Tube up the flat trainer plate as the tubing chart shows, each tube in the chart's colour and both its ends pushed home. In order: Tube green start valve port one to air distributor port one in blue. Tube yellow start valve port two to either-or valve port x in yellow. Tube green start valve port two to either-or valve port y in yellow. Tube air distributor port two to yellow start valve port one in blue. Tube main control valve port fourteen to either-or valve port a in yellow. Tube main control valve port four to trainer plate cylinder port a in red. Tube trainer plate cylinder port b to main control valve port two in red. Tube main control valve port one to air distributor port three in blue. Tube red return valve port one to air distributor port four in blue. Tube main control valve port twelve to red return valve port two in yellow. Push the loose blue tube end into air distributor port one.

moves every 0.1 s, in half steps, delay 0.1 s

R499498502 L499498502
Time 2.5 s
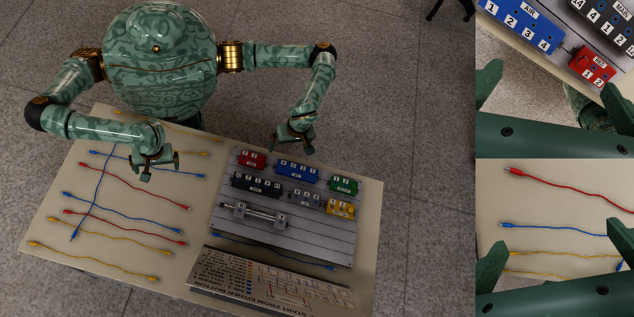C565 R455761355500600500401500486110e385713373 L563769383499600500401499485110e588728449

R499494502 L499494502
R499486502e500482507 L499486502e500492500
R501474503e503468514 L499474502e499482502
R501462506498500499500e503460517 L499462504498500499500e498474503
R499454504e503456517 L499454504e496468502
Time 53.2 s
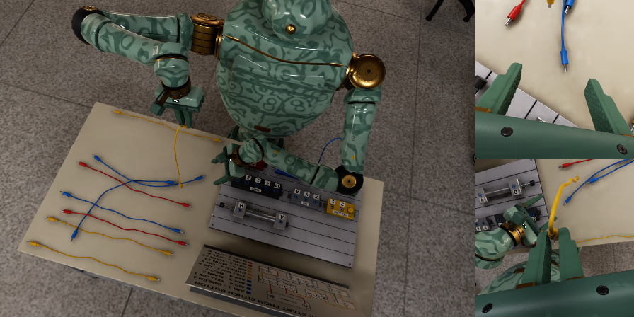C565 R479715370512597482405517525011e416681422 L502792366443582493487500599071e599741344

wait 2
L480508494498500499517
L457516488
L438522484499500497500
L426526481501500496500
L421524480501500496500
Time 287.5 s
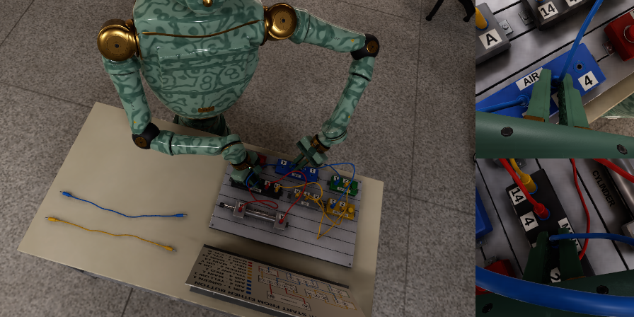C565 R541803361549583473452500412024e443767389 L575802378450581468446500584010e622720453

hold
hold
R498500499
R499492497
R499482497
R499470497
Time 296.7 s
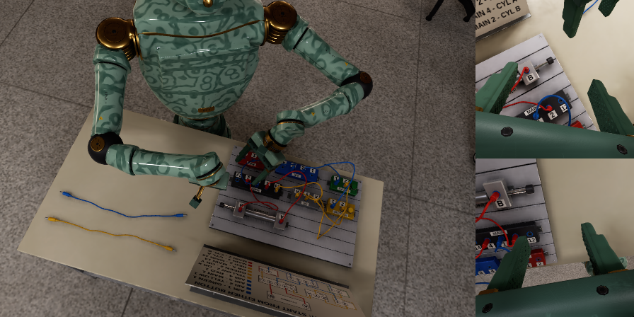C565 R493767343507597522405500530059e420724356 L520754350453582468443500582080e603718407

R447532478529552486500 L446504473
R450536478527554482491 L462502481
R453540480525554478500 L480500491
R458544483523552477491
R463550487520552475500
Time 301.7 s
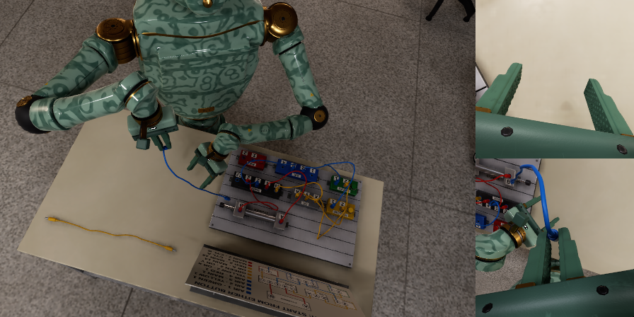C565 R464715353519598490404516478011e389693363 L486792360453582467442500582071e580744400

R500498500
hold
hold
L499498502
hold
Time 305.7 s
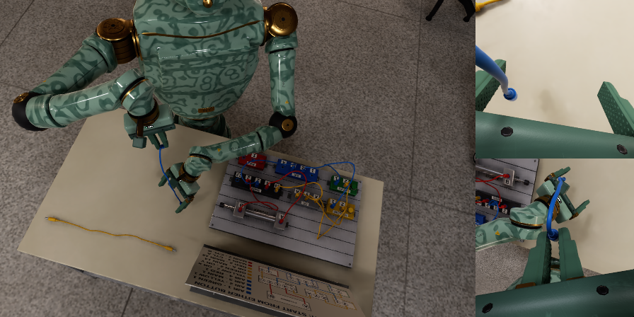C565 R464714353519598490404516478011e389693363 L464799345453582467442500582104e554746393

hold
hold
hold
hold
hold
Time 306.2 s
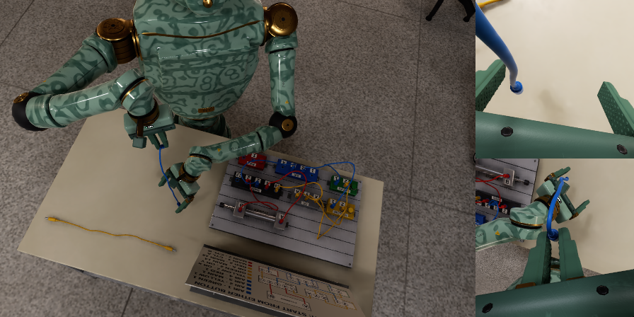C565 R464714353519598490404516478011e389693363 L464799344453582467442500582104e554746393

hold
hold
hold
hold
hold
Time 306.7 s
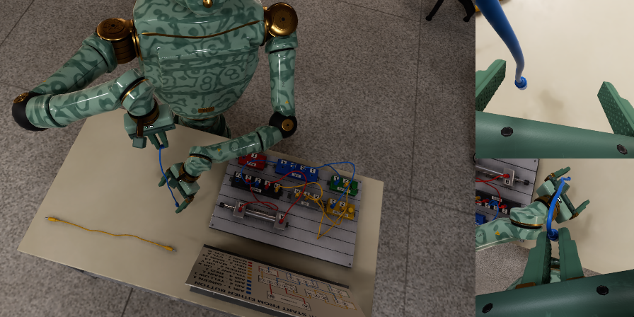C565 R464714353519598490404516478011e389693363 L464799344453582467442500582104e554746393

hold
hold
hold
hold
hold
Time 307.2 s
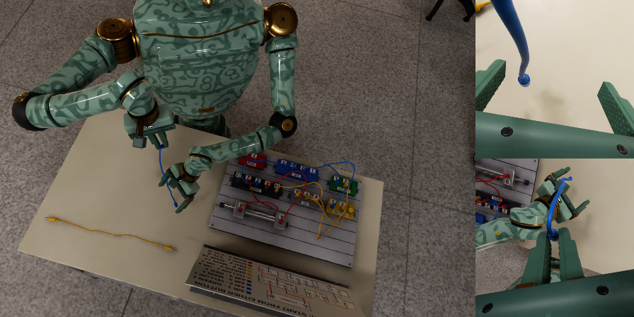C565 R464714353519598490404516478011e389693363 L464799344453582467442500582104e554746393

hold
hold
hold
hold
hold
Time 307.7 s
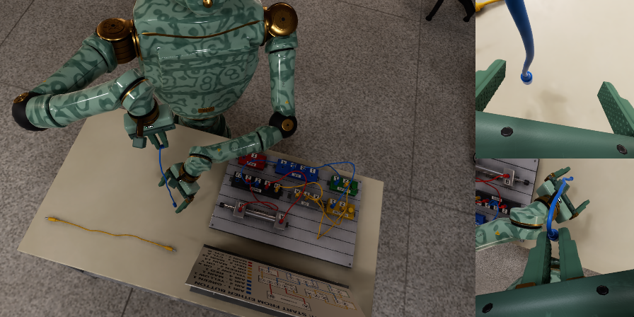C565 R464714353519598490404516478011e389693363 L464799344453582467442500582104e554746393

hold
L506498495501500498484
L512496489502500497500
L520494485503500495500
L521494483503500492460
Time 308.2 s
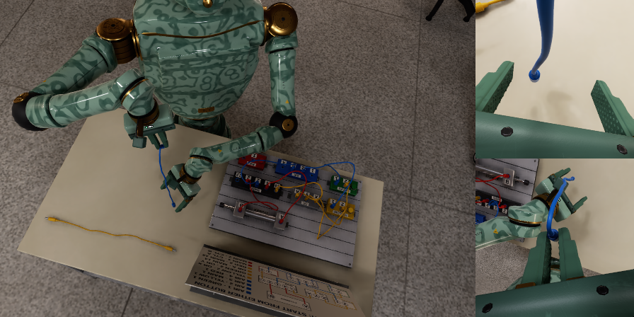C565 R464714353519598490404516478011e389693363 L466799343454583468442500582088e555744392

L516496487503500492500
L509498494505500493500
hold
hold
hold
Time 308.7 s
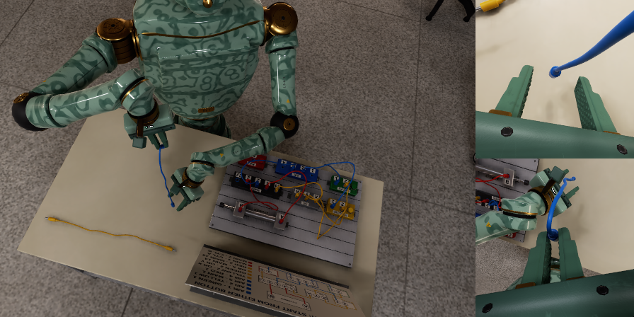C565 R464714353519598490404516478011e389693363 L469798340458586470442500582048e554742390

hold
hold
hold
L492504494495500507492
L483508489490500515483
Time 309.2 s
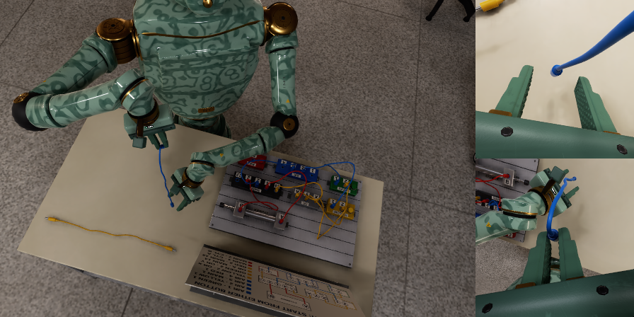C565 R464714353519598490404516478011e389693363 L469798340458586470442500582048e554743391

L482508490490500515500
L486506493491500513469
hold
hold
L500498500
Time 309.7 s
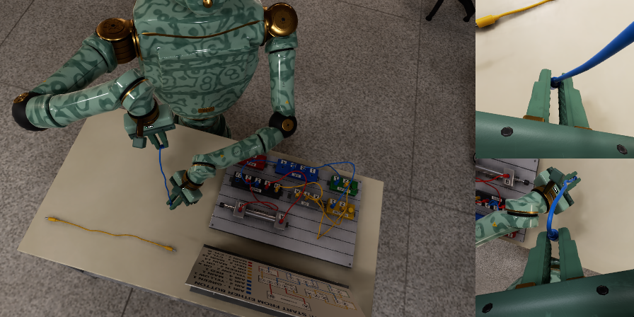C565 R464714353519598490404516478011e389693363 L465800338450579464442500582010e554747393

L502494501
R501506503496500499500 L505474506
R505514503494498498500 L514448512
R513522506493490500500 L526420522500502500500
R520530509492480502500 L539404532e561454489
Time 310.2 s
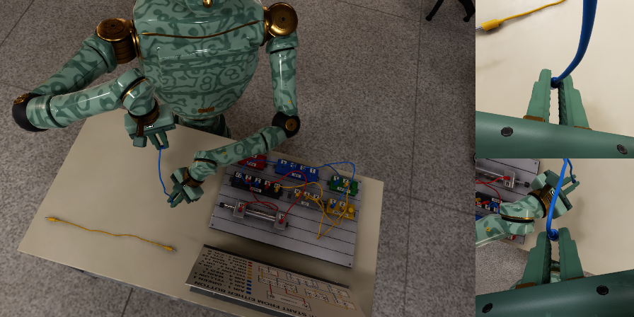C565 R465717354520597487404516475011e390696363 L467792340450578464442500582010e561743392

R531536514490474500500 L552400541502502501500e571448493
R540536520488470499500 L561406549502504501500e578450503
R547538523488470499500 L573418557500504500500
R555540526488470499500e554546478 L582432561500504500500
R563542528488470499500e561550479 L590448567
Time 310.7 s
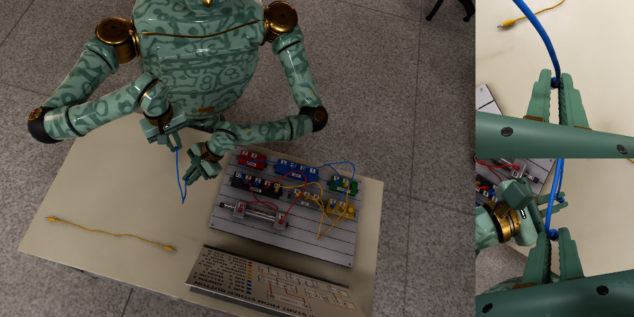C565 R475727358523596483414512450011e400707358 L484766353448577464444501583010e583730395

R569544530489472498500e566550482 L597462571502504501500
R572546532491472496500e571556488 L601470572
R576548535491470496500e574564495 L603476566500504500500
R580552535489470495500e577572504 L610480544
R582556536489470495500e577582514 L617482524503504499500
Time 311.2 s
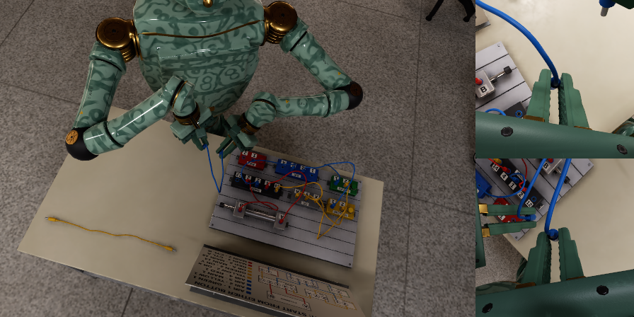C565 R493739366529594481430508429011e415719355 L508757370446577465446501584010e605724412

R578556534490472493500 L620486519
R571554531490474493500 L622490523500502500500
R565554530490474493500 L620498536499502502500
R563556528493476493500e545590555 L613506551
R561562525493476493500e538590565 L601524562500504500500
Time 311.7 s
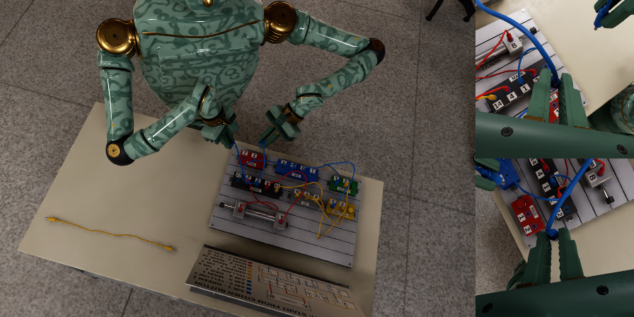C565 R514755376539590482453503412011e434741363 L541754379445577466448500585010e622712447

R559566523491474492500e529582568 L587546567
R555572523491478492500e517570567 L570572553500502500500
R550578522494484491500 L555596533
R544582518495492489500 L544610503500500500500
R535584512495498489500 L533610477
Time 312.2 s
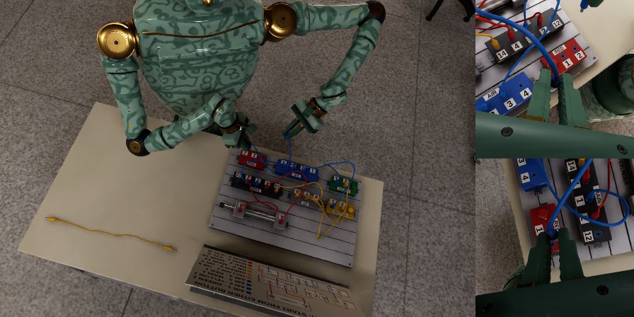C565 R530774383548586486473500404011e441761380 L562770394444576468450500587010e622703472

R523576509497500491500 L518590456
R511566505498500492500 L503566446
R503550502499500494500 L494538452
R498534499498500496500 L492518463
R497518501 L493504478
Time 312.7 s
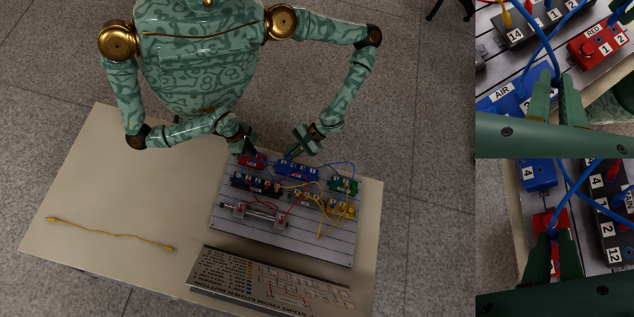C565 R536793386555582485474500403011e437769389 L567792383443576468450499587010e622716459

hold
L500498500499500502500
hold
hold
hold
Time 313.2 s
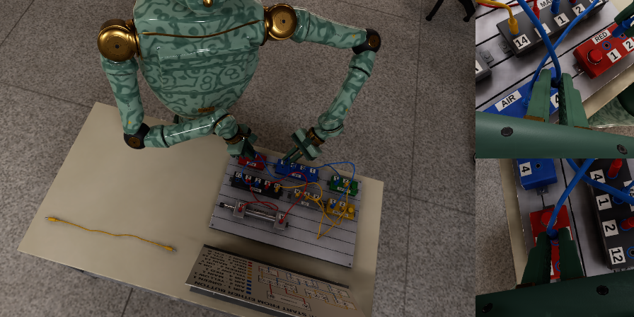C565 R536796386556581484474499403011e435769390 L566793381443575467450500587010e622718457

hold
L497500501
R501502503 L497506501501500498500
R499506504501500498500 L497510501502500497500
R498506506 L497510501501500496500
R499506504 L497510501
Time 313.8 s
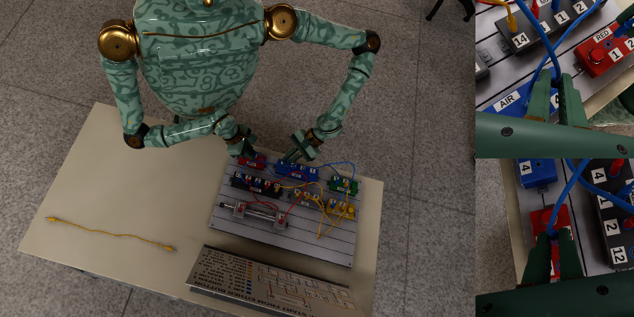C565 R536797386556581485474500403011e435770390 L566795381445577468450500587010e622718456

R501508503 L497510501e500498493
R500510500 L500510500
R498512499 L502510501
R499512502 L499512502
R499510502 L499510502
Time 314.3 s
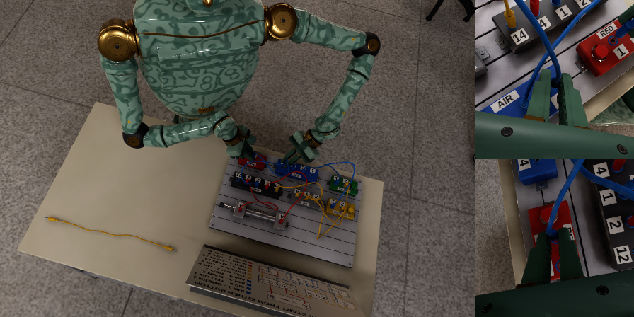C565 R536800387556581485474500403011e434770391 L566798381445577468450501587010e622719454

R500510500 L500510500
R500510500 L500510500
R498512499 L498512499
R498514499 L498514499
R500516500 L500514500
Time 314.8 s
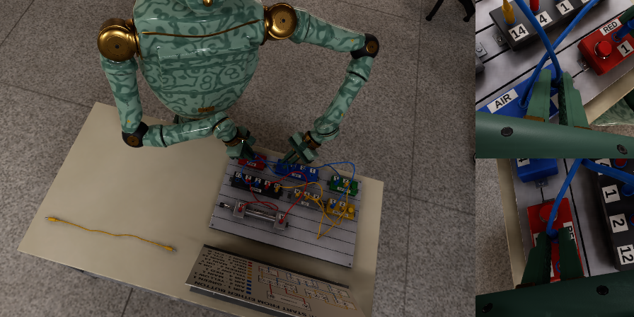C565 R536802387557581485474500403011e434770392 L566800381445577468450501587010e621720454

R500516500 L500514500
R498518499 L498516499
R499520497 L498520499
R499524497 L498518499
R501498498500500500500 L501500498
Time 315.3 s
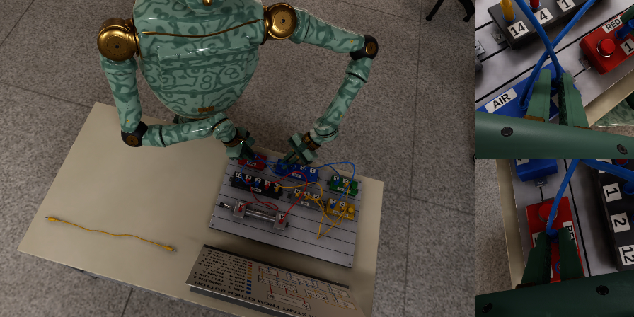C565 R536803387558580485474500403011e433771392 L566802381445577467450501587010e621721453

R498494499501500503500 L500500500
hold
R498494499
hold
hold
R498500499499500502500 L500506500
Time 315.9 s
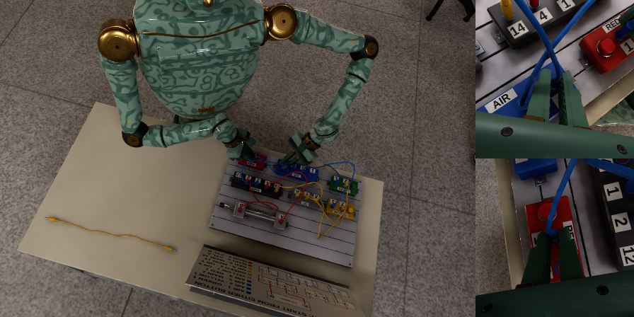C565 R536803387557581485474500403011e433771392 L566802381445577468450500587010e621721453

R498504499 L500510500
hold
L498512499
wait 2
R501500498500500500500 L501500498500500500500
hold
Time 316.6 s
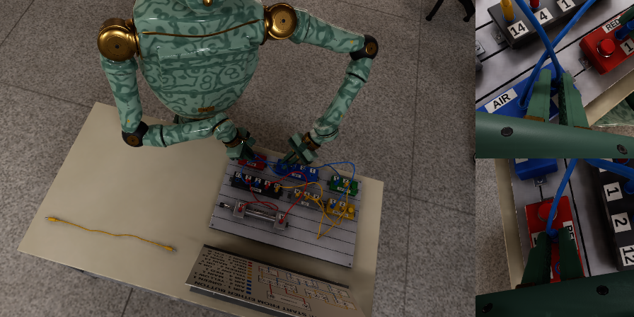C565 R536803387557581484474500403011e433771392 L566802381445577467450501587010e621721453

hold
hold
R500500500500500500500 L500500500500500500500
hold
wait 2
R500500500500500500513 L500500500500500500513
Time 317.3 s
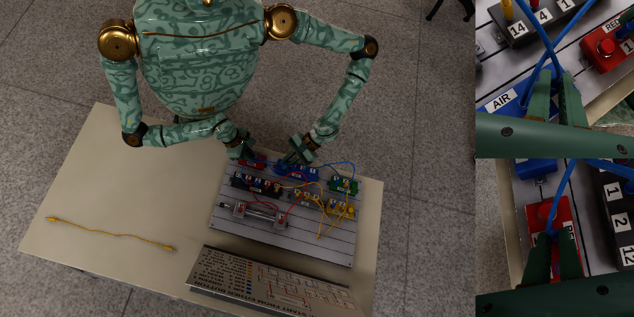C565 R536803387557581485474500403011e433771392 L566802381444577468450500587010e621721453

hold
hold
hold
R497494501 L503496502
R486480493 L514486507
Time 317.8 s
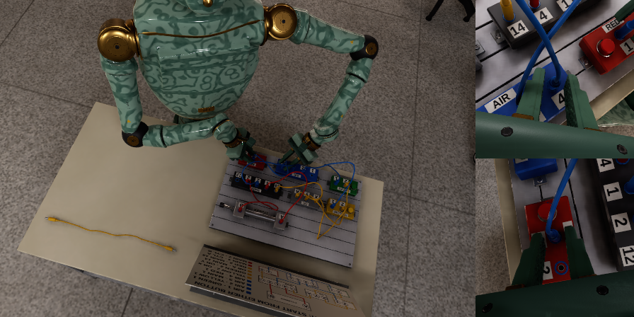C565 R536803387557581485475500403024e433771392 L566802381444577468450500587023e621721453

R472460488499500502500 L526472515501500498500
R457438488 L540450523
R449418487 L550430527
R451404491 L545416526
R462398496 L536410522
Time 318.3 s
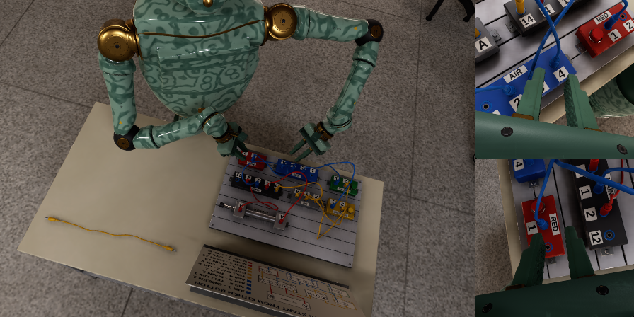C565 R526787383557581485474499403024e428768388 L575789386445577468450500586023e623713462

R475394497 L526404515
R484396501 L516402509
R490410518 L508410506
R493432534502500501540 L503422502500500500540
R497456537502500501540 L502440501500500500540
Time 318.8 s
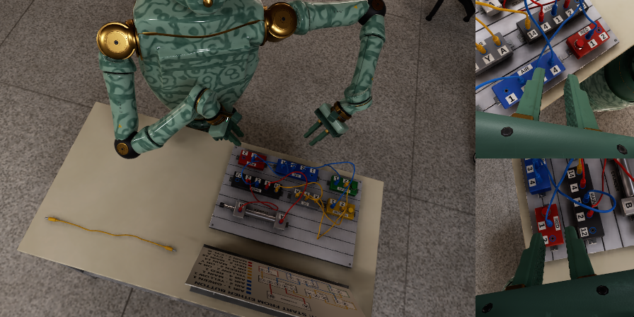C565 R521759387557581485474500403041e434756374 L581761389446578468449501586032e621700476

R499476526500500500540 L499460502501502503540
R501490513500498500530 L498480499501502503531
L500496500500500500500
L500500500
hold
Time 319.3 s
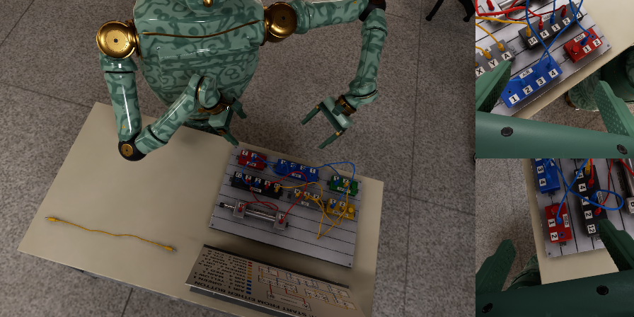C565 R520756390557581485475500403094e437754372 L581756390445577468450500587093e621699477

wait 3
Re494478481
Re488462468
Re489466473
hold
hold
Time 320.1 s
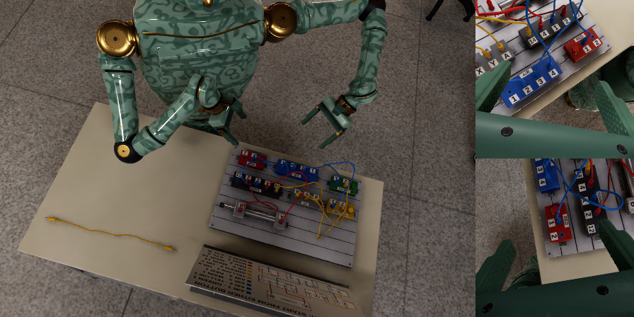C565 R520756390557581485474500403094e435747367 L581756389445577468450500587093e621699477

hold
hold
R490502479503512507500 L483490489
R479506459505528513500 L465480474501498498500
R469508450508540520500 L444478457
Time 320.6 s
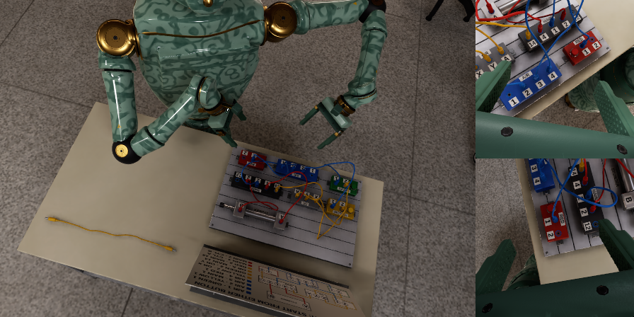C565 R518756385551584481465500406094e434744365 L577754387446578468449500586093e622701474

R460510448513550523500 L428480446501498498500
R457512446517556524500 L420486440501496498500
R456512443521558526500 L417492441501496498500e497538401
R456512441523556523500 L416498438
R455512435525558520496e477460487 L416500438499498497500
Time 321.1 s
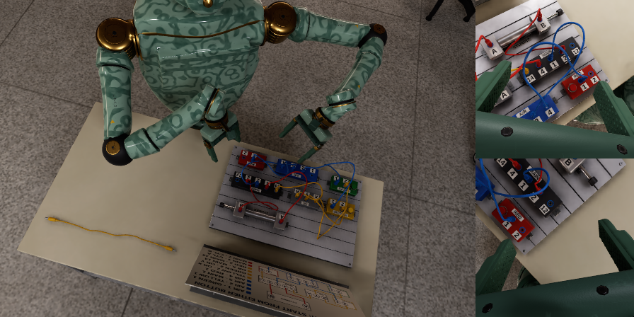C565 R507760369518596477422500437094e432726356 L556751370448579468447500585093e623711448

R455510435528558516500e471474492 L415502440501496498500
R455510435528558512491 L416504438501496498500
R455512435529556510500 L418506439499496497500
R455512435530556506492 L418506439499496497494
R455512435529558503500 L418506439501496498500
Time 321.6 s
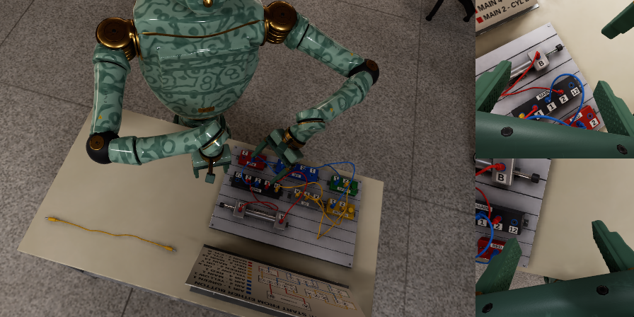C565 R495763350500600501401500489073e423720354 L534753351451581467445500583087e612718419

R455512435530558499491e468504505 L418506439502498497493
R455512435529558496500e467510506 L426504445499498497500
R453512434529558493492e466510508 L437506454501496498492
R455512435527558489500 L453504466
R455516438526556486491 L470502477
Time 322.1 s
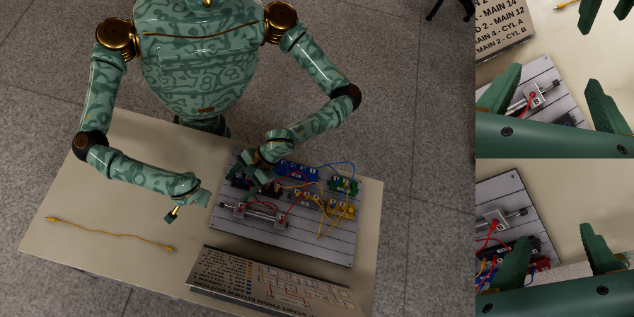C565 R482766332513595527411500545056e414721356 L515754337453582468442499582072e596719400

R455520438524556483500 L486502488
R457526439522558479492
R457534442519558476500
R461540444517558475491
R465548449514560473500
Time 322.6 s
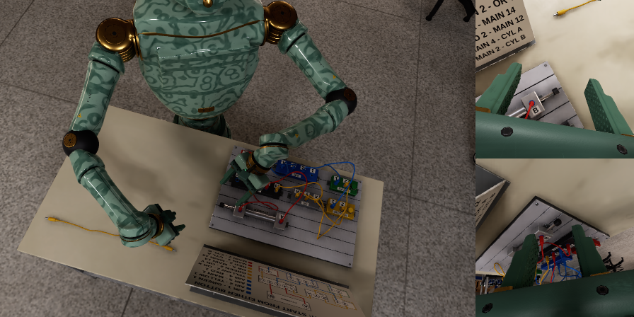C565 R471774316545584531443500582030e407726359 L513754335453582467442499582072e594719398

R469558457509558472500
R475566466508558471500
R482570473504558469500
R488566482500554471500
R490558490499546477500
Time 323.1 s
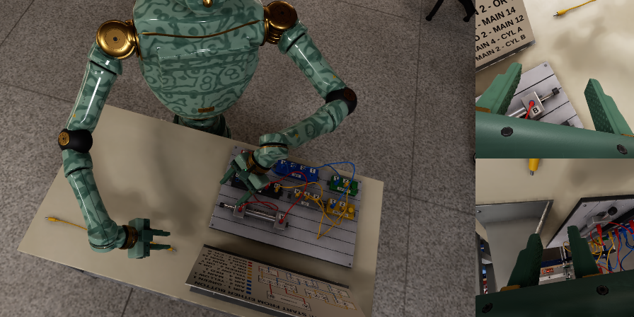C565 R464791305576565504496499600030e398740368 L513754335453582467442499582072e594719399

R497550498497528486500
R500540500496512495500
R503522499497504498500
hold
R502500504500500500500
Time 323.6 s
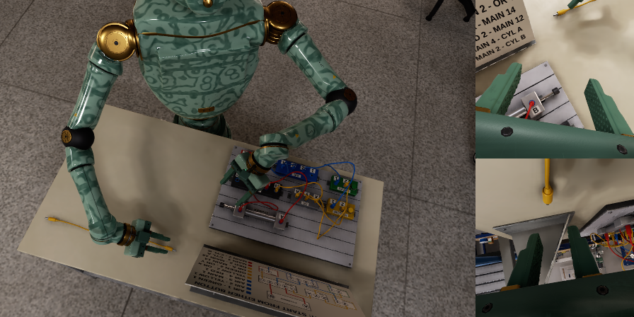C565 R463802304581557489514500599030e396749376 L513755335453582467442499582072e594719399

hold
R502502501
R502514501500508500500
R501528503500516500500
R499540504500520500500
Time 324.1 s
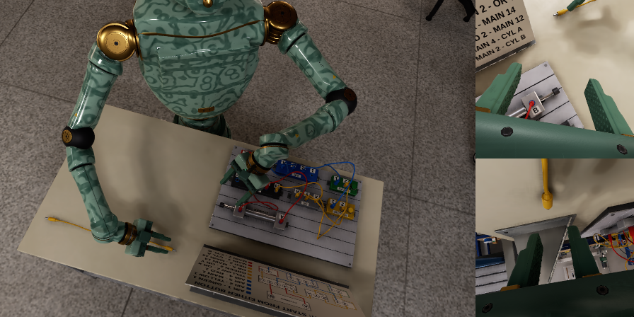C565 R463805305580558484520500598030e395751378 L513755335453582467442499582072e594719399

R499544502498522499500
R500532500498516499500
R500518500500510500500
R500508500
R500502500500500500470
